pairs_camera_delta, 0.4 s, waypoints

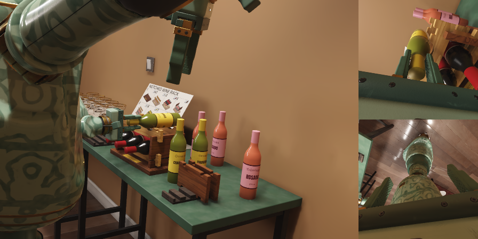R 2 -82 616, -22 93 28, -17 25 -95, 110. L -158 10 1380, 79 -8 60, -8 97 22, 29. Base. Camera 495, 9 -98 -20

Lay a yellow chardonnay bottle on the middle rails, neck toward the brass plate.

R: position x=+0 y=+0 z=-1 | L: position x=-1 y=+9 z=+2 rotation rx=+0.9 ry=+0.3 rz=-1.0 grip=-29 | base forward=+0 left=+0 turn_left=+0.0
